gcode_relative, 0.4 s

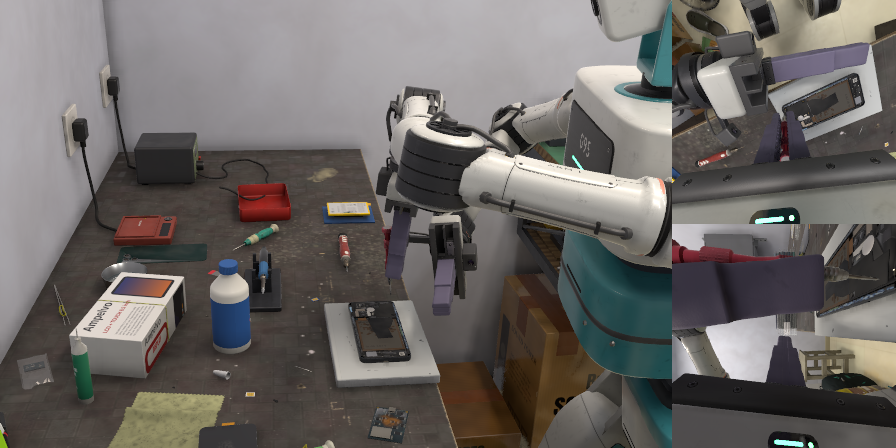R 315 -12 86, 15 99 -6, -16 -3 -99, 0. L 379 -128 85, 10 -1 -100, 17 99 0, 11. Base. Camera 432 973 646, 3 -91 -41, -100 -4 1

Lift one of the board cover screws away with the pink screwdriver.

T2 G91 G1 X10.4 Y-1.0 Z-3.1 A1.3 B6.1 C0.2 S0.0
